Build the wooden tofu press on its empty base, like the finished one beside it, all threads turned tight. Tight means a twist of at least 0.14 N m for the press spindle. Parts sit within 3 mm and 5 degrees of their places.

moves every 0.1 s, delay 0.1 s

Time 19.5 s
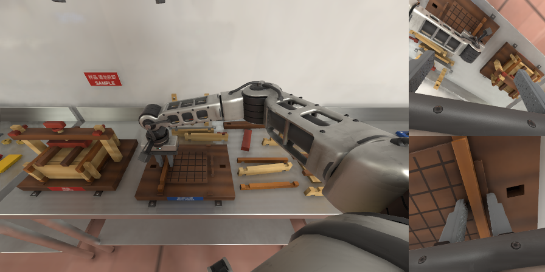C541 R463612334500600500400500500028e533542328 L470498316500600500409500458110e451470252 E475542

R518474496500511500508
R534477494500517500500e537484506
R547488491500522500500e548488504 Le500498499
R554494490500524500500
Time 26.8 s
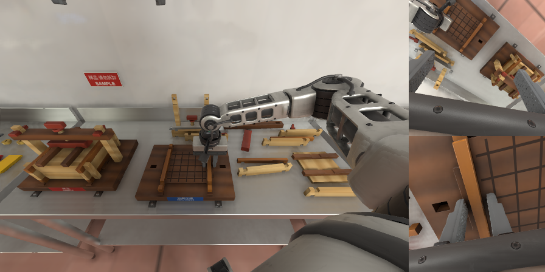C541 R504612334500600500400500500028e573538326 L470498316500600500409500458110e451470252 E475542

R502478508500513500500
R503480519500522500500
R505490529500530500508
R506497534500534500500
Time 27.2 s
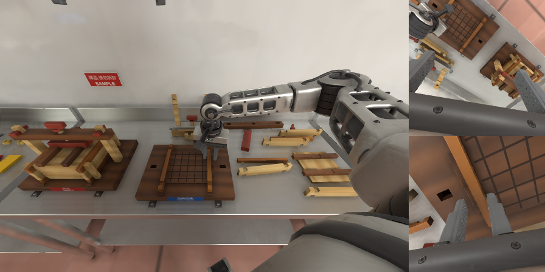C541 R506605342500600500405500531036e575535326 L470498316500600500409500458110e451470252 E475542

R506500534500534500500
R506500534500534500500
R506499535500534500500
R506500534500534500500
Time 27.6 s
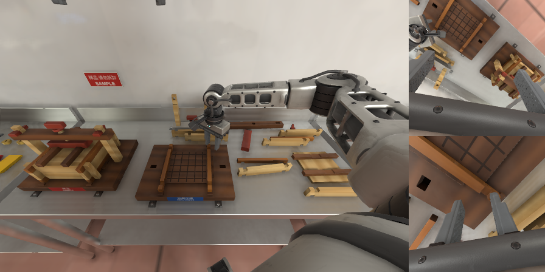C541 R508604356500600499432501574036e572536326 L470498316500600500409500458110e451470252 E475542

R506500534501534500500
R506500534501533500500e486498505
R506500534500533500500
R505500533501531500500
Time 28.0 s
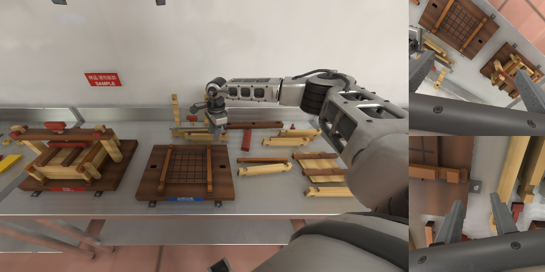C541 R511604371500600499476501597036e567536328 L470498316500600500409500458110e451470252 E475542

R505500528501527500500
R503500517501517500500
hold
hold
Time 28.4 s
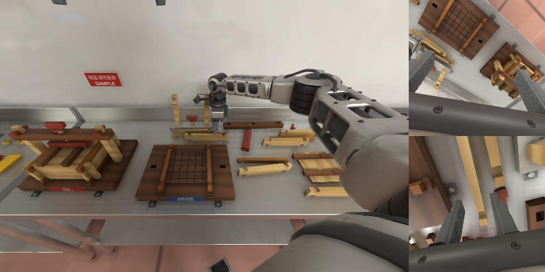C541 R512605379500600500503500600036e563537329 L470498316500600500409500458110e451470252 E475542

hold
R486502500500499500489
R474506500
R473517499
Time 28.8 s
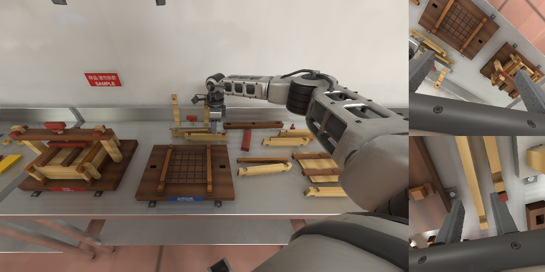C541 R507606379500600500502500600036e558538330 L470498316500600500409500458110e451470252 E475542

R483525500
R492524500
R497518500
R499509500
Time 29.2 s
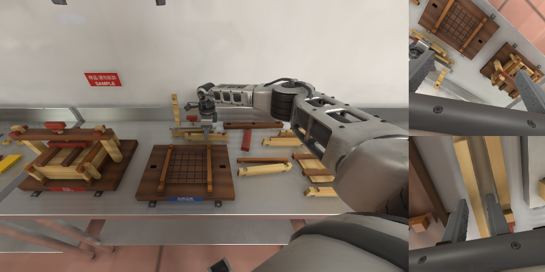C541 R502615379500600500502500600025e552543330 L470498316500600500409500458110e451470252 E475542

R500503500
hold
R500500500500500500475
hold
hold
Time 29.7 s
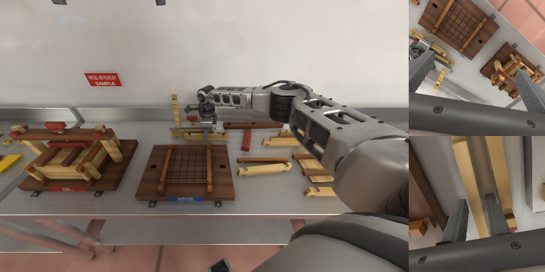C541 R502616379500600500502500600013e552543330 L470498316500600500409500458110e451470252 E475542

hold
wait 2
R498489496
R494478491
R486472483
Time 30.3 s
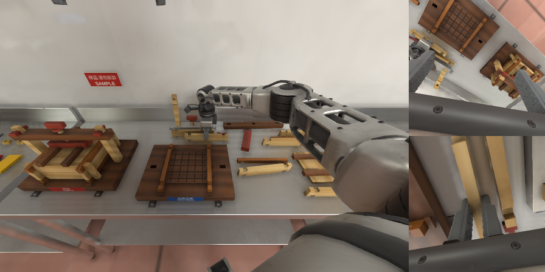C542 R501613378500600500502500600014e553541330 L470499316500600500409500458110e451470252 E475542

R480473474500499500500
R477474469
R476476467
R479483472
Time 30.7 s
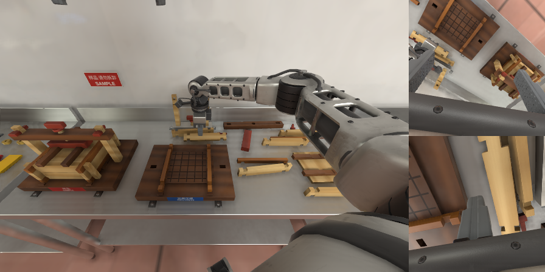C541 R493601367500600501501499600000e554535330 L470498316500600500409500458110e451470252 E475542

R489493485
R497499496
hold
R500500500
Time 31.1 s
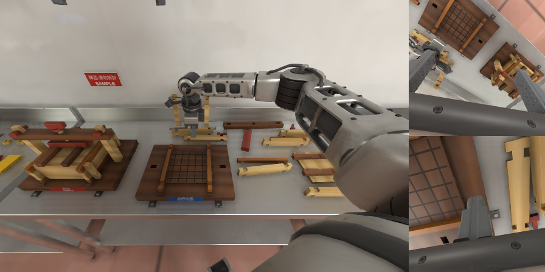C541 R488598361500600500501500600000e553534330 L470498316500600500409500458110e451470252 E475542

R506503504500500505500
R515507510500500513525
R524511516500500521500
R529513518500500526533
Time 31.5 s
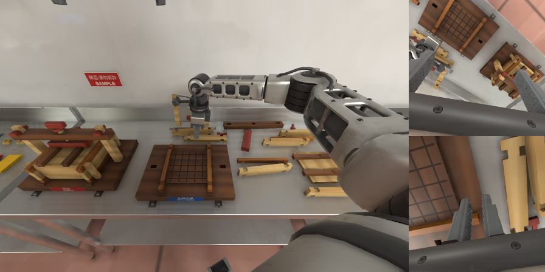C541 R494601365483598500501500600025e566538328 L470498316500600500409500458110e451470252 E475542

R531513520500500528500
R531512521500501529500
R532511521501501528500
R533511521501500528500
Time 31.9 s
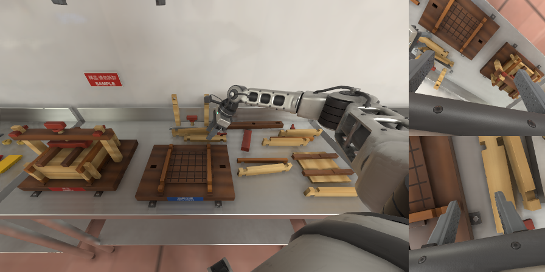C541 R507606373444583501502500600048e585546319 L470498316500600500409500458110e451470252 E475542

R531510520501500521500
R528510517501500510500
R518506510
R507503504
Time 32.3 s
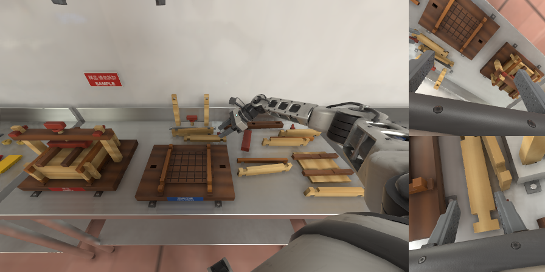C541 R519610380429570502502500600048e588552316 L470498316500600500409500458110e451470252 E475542

hold
hold
R499501499
R495504500
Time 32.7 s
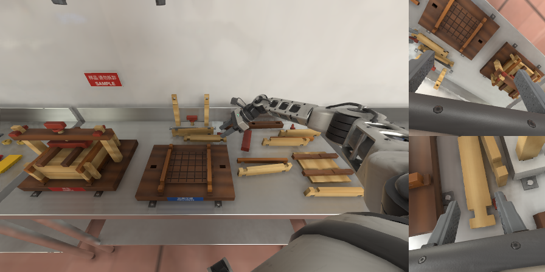C541 R519610380429571502502499600048e587552316 L470498316500600500409500458110e451470252 E475542

R491508500
R488512500
R488513500
R488512500
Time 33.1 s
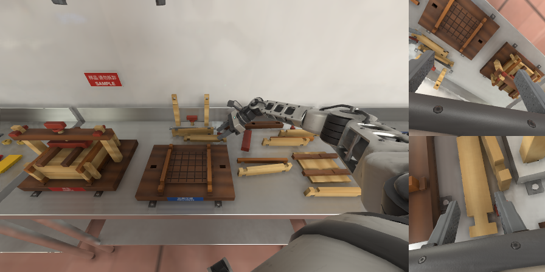C541 R515615380429571502502500600048e584554317 L470498316500600500409500458110e451470252 E475542

R490510500
R492508500
R494507500
R496504500
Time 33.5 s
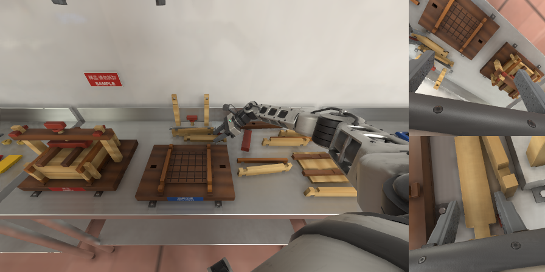C541 R511618380429571502502500600048e581556318 L470498316500600500409500458110e451470252 E475542

hold
hold
R500500501500500500460
R500500501500500500460
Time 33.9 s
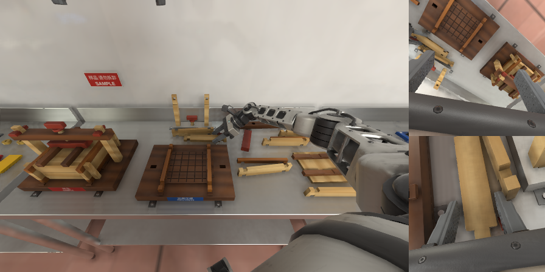C541 R511619380429571502502500600039e580557318 L470498316500600500409500458110e451470252 E475542

R500500500500500500461
hold
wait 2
R500486500
R501472500500500499500
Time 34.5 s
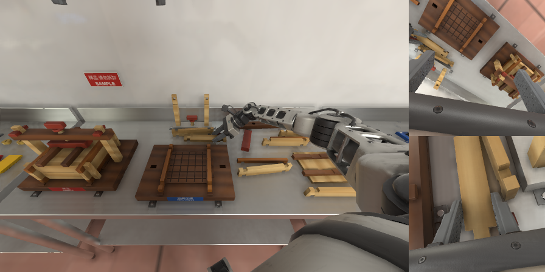C541 R511617380429571502502500600039e581556318 L470498316500600500409500458110e451470252 E475542

R502461500502498492500
R502459499504495484500
R503459500506493476500
R504461500507492470500
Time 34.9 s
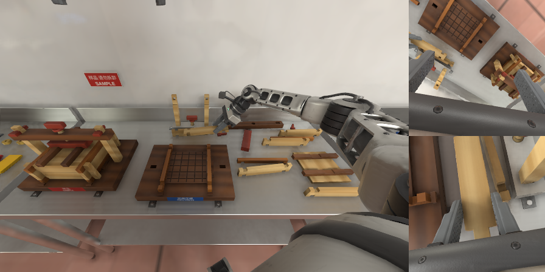C541 R512600380446584502495494600039e583544321 L470498316500600500409500458110e451470252 E475542

R504461500508491467500e479464514
R504460500509490467500e472465515
R502460500509490466500e467467512
R497460499508491466500
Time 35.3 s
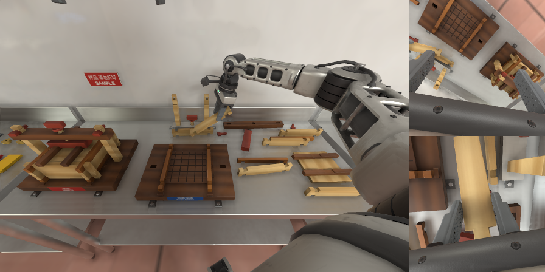C541 R514583380492599510477488597039e572529327 L470498316500600500409500458110e451470252 E475542

R490464497508491466500
R483471495508491466500
R481492494509490466500
R484514495508490468500
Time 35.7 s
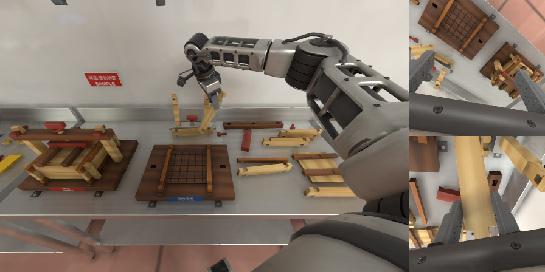C541 R508572379538589525459492591039e550520330 L470499316500600500409500458110e451470252 E475542

R492525498507492473500
R498525500505494479500
R501515500503497489500
R500505500
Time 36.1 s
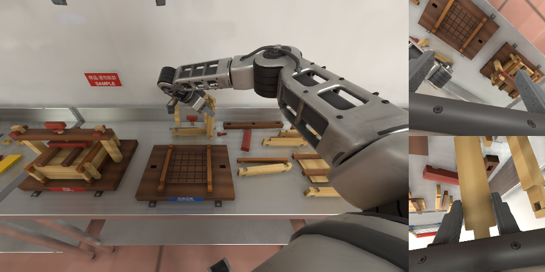C541 R506581378561571535450500587039e536525329 L470499316500600500409500458110e451470252 E475542

R500500500500500500500
hold
hold
R499502500
R499503499499499500500
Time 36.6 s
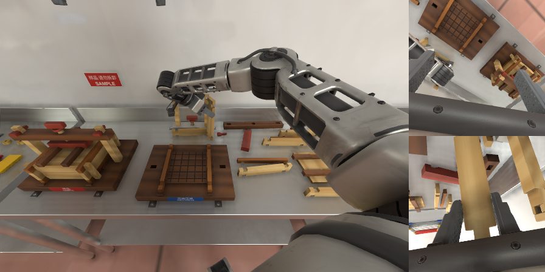C541 R506581378561571535450500587039e536526329 L470499316500600500409500458110e451470252 E475542

R499505499
R500506500
R500506500
R500505500
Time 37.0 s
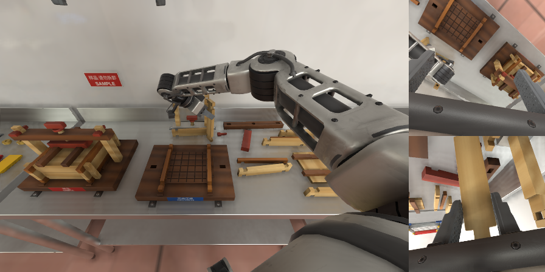C541 R506584378561571535449501586039e535527329 L470499316500600500409500458110e451470252 E475542

R500505500
R500505500
hold
R499503500
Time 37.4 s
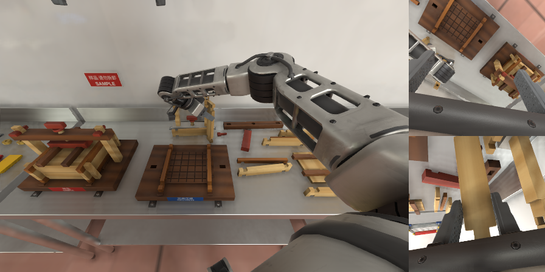C541 R506585378561571536449500586039e535528329 L470499316500600500409500458110e451470252 E475542

hold
hold
R500500500500500500500
hold
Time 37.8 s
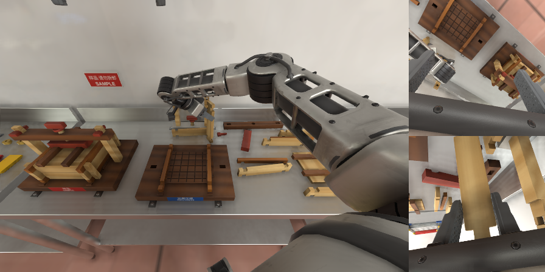C541 R505585378562570536450501586039e535528329 L470499316500600500409500458110e451470252 E475542

hold
hold
R500500500500500500517
R500501500
R500502500500500501500
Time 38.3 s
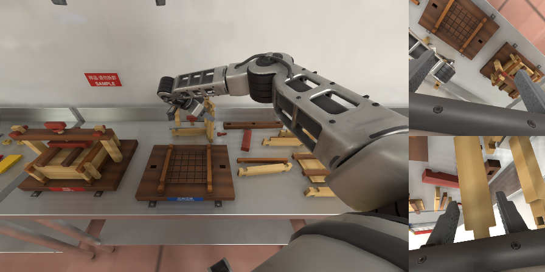C541 R505585378562570535450501586056e535528329 L470499316500600500409500458110e451470252 E475542

hold
hold
hold
hold
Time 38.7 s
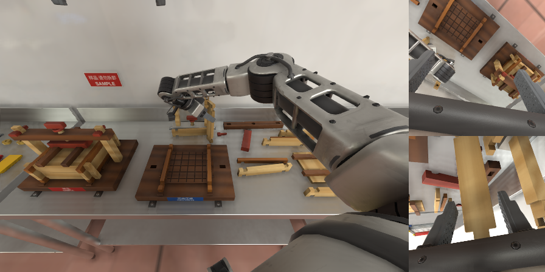C541 R505586378561571536450500586056e535528329 L470499316500600500409500458110e451470252 E475542

R496495498
R491489495
R486484492
R484481490e486485496
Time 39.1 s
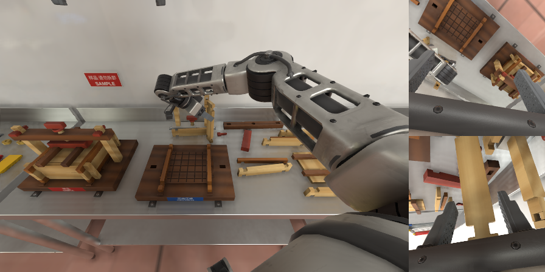C541 R502582376561571536449500586056e533526329 L470499316500600500409500458110e451470252 E475542

R485483492e486484495
R489486494
R494493496
hold
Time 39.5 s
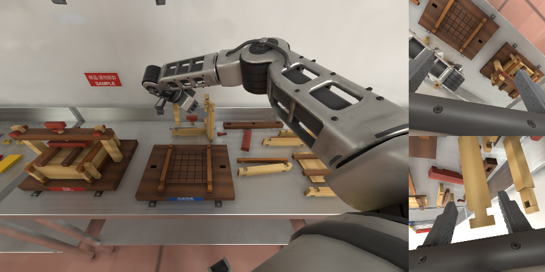C541 R497576373561571536450500586056e529521327 L470498316500600500409500458110e451470252 E475542

hold
hold
hold
hold
R507501501500486500500
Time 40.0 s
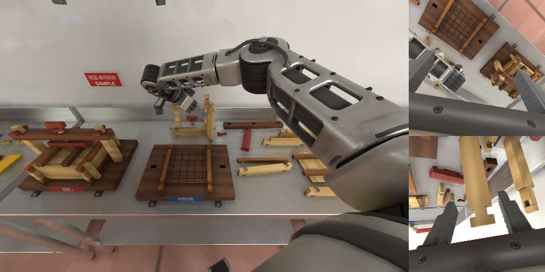C541 R497576373561571536450500586056e529521327 L470498316500600500409500458110e451470252 E475542

R514501501500471500480
R518501499500465500500
R517502498500465500500
R515504497500465500500
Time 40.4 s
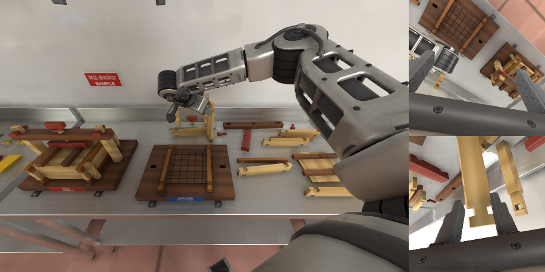C541 R504576373538571560416500554036e550515329 L470498316500600500409500458110e451470252 E475542

R514505496499465500500
R513506496499465500500
R512507496500465500500
R511511495500465500500
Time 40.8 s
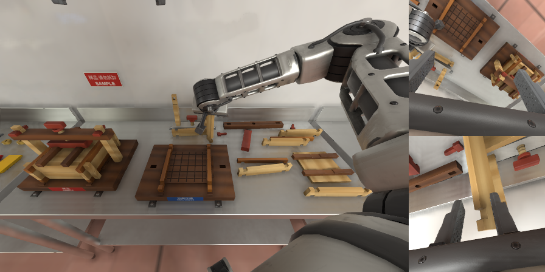C541 R509579372503571571400500505036e575516324 L470498316500600500409500458110e451470252 E475542

R509514494500465500500
R505517495500466500500e545520477
R501517496500468500500e536521479
R500511498500480500500
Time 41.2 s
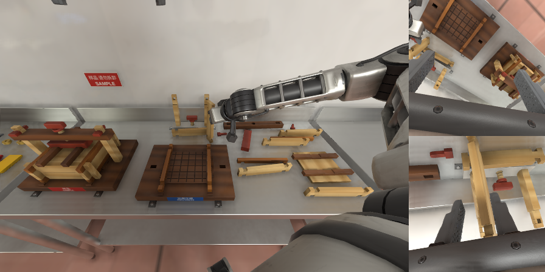C541 R512586369469571563410500456036e594523315 L470499316500600500409500458110e451470252 E475542

hold
R499500500500499500500
hold
R500501501500500500494
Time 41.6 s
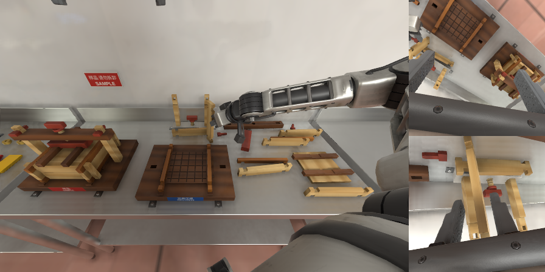C541 R512587369465571561413500450036e596524313 L470499316500600500409500458110e451470252 E475542

R498505503
R496509506
R494511509
R494512510
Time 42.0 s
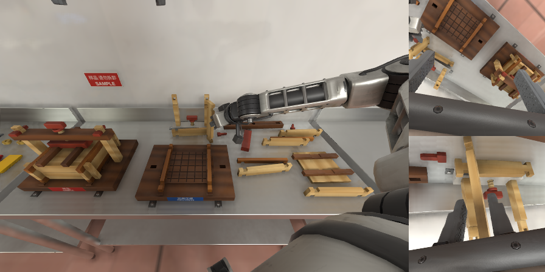C541 R510590372465571561413500450030e593525315 L470499316500600500409500458110e451470252 E475542

R494512510
R495510509
R496508507
R497506505
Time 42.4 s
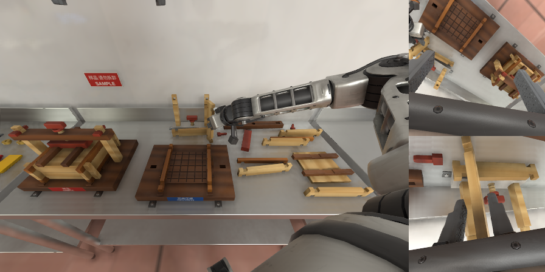C541 R508594376465571561413500450030e589526318 L470499316500600500409500458110e451470252 E475542

R498504503
hold
hold
R500500500500500500470
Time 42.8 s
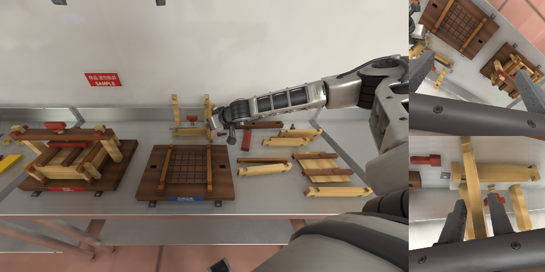C541 R507595376465571561413500450030e588527319 L470499316500600500409500458110e451470252 E475542

hold
hold
hold
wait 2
R500491499492508505500
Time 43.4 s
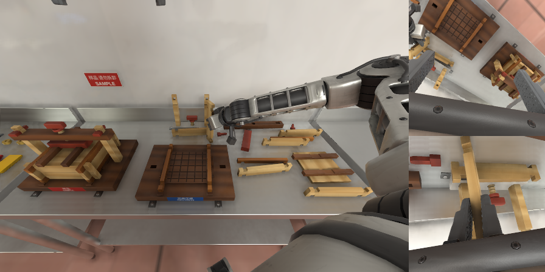C541 R507595376465571561413500450013e588527319 L470499316500600500409500458110e451470252 E475542

R500481498483516509500
R497476495478521512500
R493478491477524514500
R489482488476525514500
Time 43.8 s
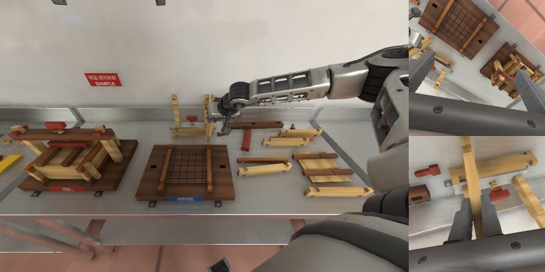C541 R506587374468581549405474481013e587522319 L470499316500600500409500458110e451470252 E475542

R485486485475525514500
R482492482475525515500e489493505
R480498480475525515500e490497505
R479502481475524514500
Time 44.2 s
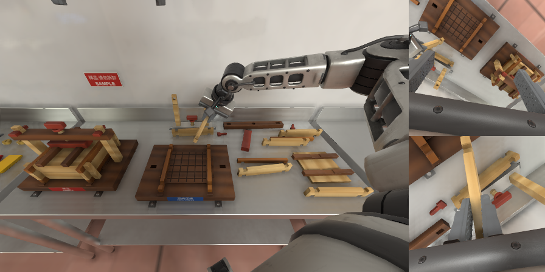C541 R499583367464589530415456529013e583520321 L470499316500600500409500458110e451470252 E475542

R479505481475524514500
R479508482475525515500
R481512483475525515500
R483515486475525514500
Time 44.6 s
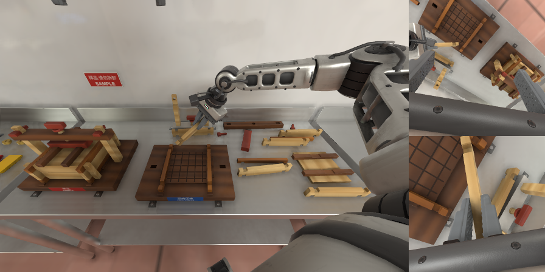C541 R490586359452587511444460572013e580524323 L470499316500600500409500458110e451470252 E475542

R485518488475525514500
R488520491476525515500
R492521493476524514500
R494521496478522513500
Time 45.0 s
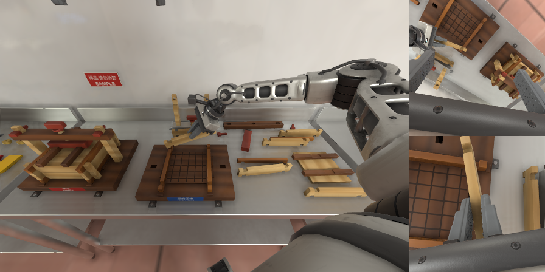C541 R485595355437577501482484597013e581532323 L470499316500600500409500458110e451470252 E475542

R496520499482518510500
R499512500490511506500
R500504500
hold
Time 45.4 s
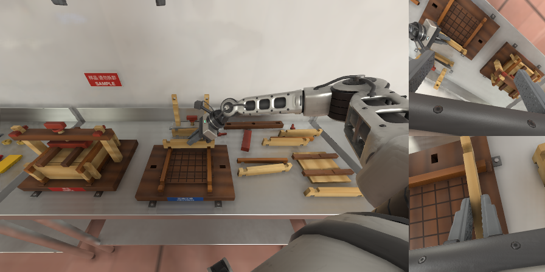C541 R484600355429571500501500600013e582537322 L470499316500600500409500458110e451470252 E475542

hold
hold
R500501500
R500502500
R500504500e500499500
